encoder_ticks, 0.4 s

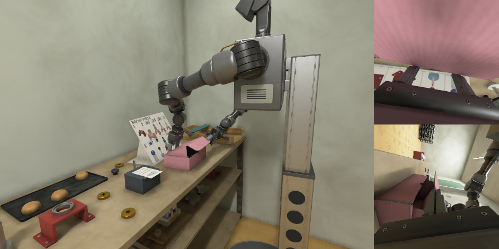R joints 34 50 -87 97 -3 44 -80, 363 -122 124, 0 100 0, -41 0 91, 2. L joints 74 -6 -106 67 -66 -23 -18, 555 -20 65, 26 0 -96, -1 100 0, 80. Torso joints 865. Base. Camera -63 961 440, 46 -87 -18, -89 -46 -3
2434,2622,1063,3151,2016,2544,1140,2,2896,1983,845,2808,1292,1782,1846,80,865,0,0,2048

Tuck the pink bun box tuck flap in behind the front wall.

2473,2606,1020,3118,2058,2556,859,0,2895,1984,846,2809,1291,1782,1848,79,865,0,0,2048
